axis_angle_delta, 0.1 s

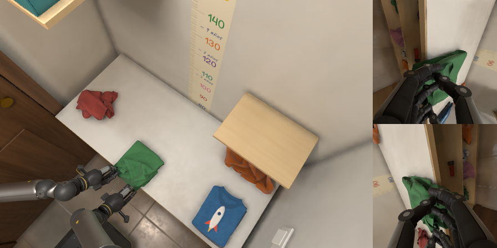R 563 -19 43, 71 2 -71, -71 10 -70, 0, tips 0 -6 145, 23 -4 145, 0 11 148, -23 -2 144. L 577 104 47, 70 -14 -70, 71 -2 71, 0, tips 0 7 145, 23 3 144, 0 -10 148, -23 3 144. Base. Camera 636 -278 1176, 28 21 -94, 62 -78 1

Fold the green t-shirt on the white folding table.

right position: 0.0 0.0 0.0; thumb: 0.0 1.0 -0.5; index: 0.0 0.0 0.0; middle: 0.0 -1.0 -0.4; ring: 0.0 0.0 0.1
left position: 0.0 -0.1 0.0; thumb: 0.0 -1.0 -0.5; index: 0.0 0.0 0.0; middle: 0.0 1.0 -0.3; ring: 0.0 -0.1 0.0
base: 0.0 0.0 0.0
